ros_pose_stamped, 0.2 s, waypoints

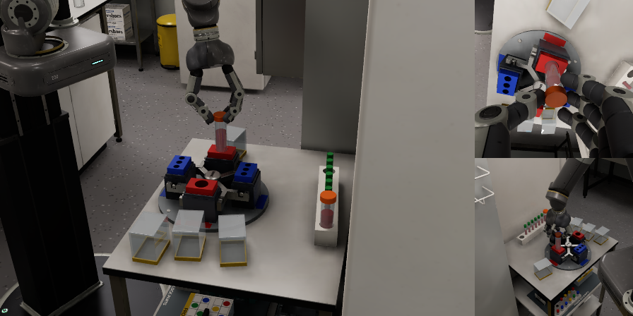R 474 198 1033, 25 -11 -96, 70 71 10, 28, tips 0 -24 175, 30 18 176, 0 27 179, -30 18 176. Base. Camera 1343 -735 1637, -57 65 -50, 76 65 -2
pose: {position: {x: 0.4742, y: 0.1978, z: 1.0332}, orientation: {x: 0.380, y: 0.914, z: -0.003, w: 0.138}}
gripper: {position: 0.0278}
thumb: {thumb_x: 0.0000, thumb_y: -0.0240, thumb_z: 0.1752}
index: {index_x: 0.0303, index_y: 0.0177, index_z: 0.1762}
middle: {middle_x: 0.0000, middle_y: 0.0271, middle_z: 0.1788}
ring: {ring_x: -0.0303, ring_y: 0.0178, ring_z: 0.1761}
base: {forward: 0.0000, left: 0.0000, turn_left: 0.000}

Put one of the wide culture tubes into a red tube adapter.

pose: {position: {x: 0.4743, y: 0.1980, z: 1.0110}, orientation: {x: 0.380, y: 0.915, z: -0.003, w: 0.138}}
gripper: {position: 0.0132}
thumb: {thumb_x: 0.0000, thumb_y: -0.0170, thumb_z: 0.1723}
index: {index_x: 0.0303, index_y: 0.0184, index_z: 0.1761}
middle: {middle_x: 0.0000, middle_y: 0.0144, middle_z: 0.1750}
ring: {ring_x: -0.0303, ring_y: 0.0179, ring_z: 0.1760}
